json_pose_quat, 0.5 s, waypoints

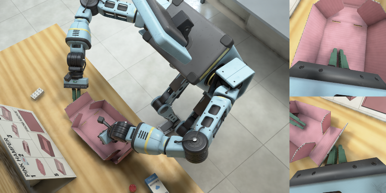R 600 -216 837, 47 53 -71, 75 -66 0, 7. L 589 0 819, 16 -57 -81, -99 -12 -11, 8. Base. Camera 828 610 2146, -33 -41 -85, -78 62 0
{"right": {"position": [0.600, -0.216, 0.837], "rotation": [0.158, -0.843, -0.379, -0.348], "gripper": 0.007}, "left": {"position": [0.589, 0.000, 0.819], "rotation": [0.164, 0.700, -0.642, 0.265], "gripper": 0.008}, "base": [0.000, 0.000, 0.000]}

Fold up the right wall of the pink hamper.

{"right": {"position": [0.591, -0.151, 0.897], "rotation": [0.203, -0.787, -0.478, -0.332], "gripper": 0.009}, "left": {"position": [0.590, -0.001, 0.801], "rotation": [0.161, 0.703, -0.643, 0.258], "gripper": 0.009}}
